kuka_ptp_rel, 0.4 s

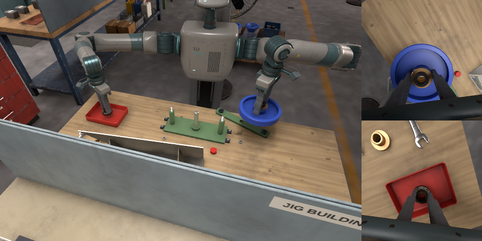R joints 104 79 -93 117 -83 98 -105, 463 -475 50, 0 0 -100, -60 -80 0, 31. L joints 115 49 -87 114 114 -103 -52, 501 253 194, 0 0 -100, 87 -50 0, 56. Torso joints 573. Base. Camera 1251 54 813, -70 -13 -70, -17 99 -1

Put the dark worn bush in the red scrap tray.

R: PTP_REL {A1 -1.53, A2 0.26, A3 -0.39, A4 0.27, A5 -1.15, A6 -1.55, A7 -0.11}
R: GRIP(20.8)
L: GRIP(45.4)
